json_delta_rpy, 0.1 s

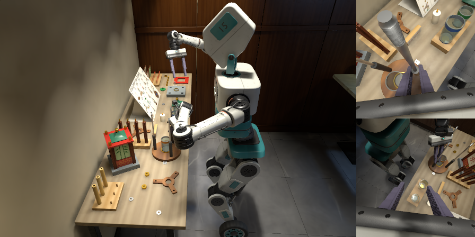R 359 -279 368, -17 47 -87, 94 34 0, 66. L 403 7 123, 35 -36 -87, -72 -70 0, 19. Base. Camera 278 1254 1060, 6 -83 -56, -100 -5 -3

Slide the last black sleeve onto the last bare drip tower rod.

{"left": {"position": {"x": 0.2, "y": 1.0, "z": -3.4}, "grip": 0.07}}
